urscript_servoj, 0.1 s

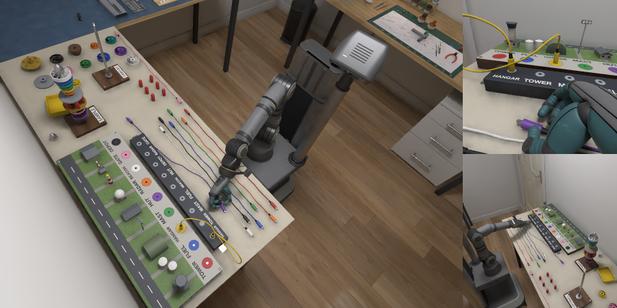R joints -23 -11 -8 120 24 21 23, 475 174 10, 15 62 -77, 97 -23 0, 8, tips 15 25 91, 15 54 91, 5 36 63. Torso joints 231. Base. Camera 805 411 987, -43 -33 -84, -75 65 13
servoj([-0.4012, -0.1857, -0.1404, 2.0870, 0.4253, 0.3709, 0.3965])
rq_move(231)
set_thumb([0.015, 0.025, 0.091])
set_index([0.015, 0.054, 0.091])
set_middle([0.005, 0.036, 0.063])
set_torso([0.231])
set_base([0.000, 0.000, 0.0000])

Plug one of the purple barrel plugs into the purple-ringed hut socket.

servoj([-0.4257, -0.1575, -0.1769, 2.0776, 0.4859, 0.3618, 0.3296])
rq_move(230)
set_middle([0.005, 0.036, 0.062])
set_base([0.000, 0.000, 0.0002])
